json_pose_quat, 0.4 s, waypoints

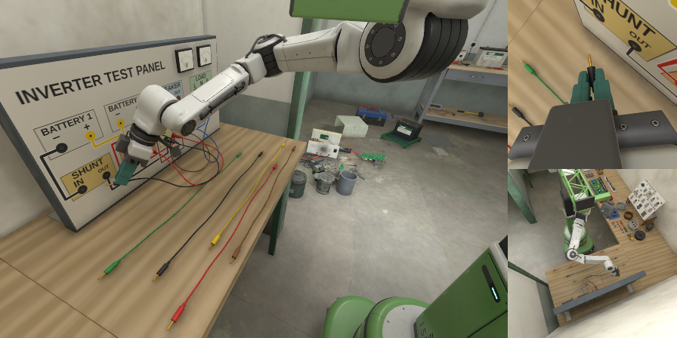R 888 168 134, 36 44 -82, 77 -63 0, 10. Base. Camera 388 475 518, 31 -76 -57, -91 -41 5
{"arm": {"position": [0.888, 0.168, 0.134], "rotation": [0.129, -0.862, -0.408, -0.271], "gripper": 0.010}, "base": [0.000, 0.000, 0.000]}

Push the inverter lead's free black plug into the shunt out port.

{"arm": {"position": [0.892, 0.161, 0.136], "rotation": [0.087, -0.915, -0.272, -0.287], "gripper": 0.000}}
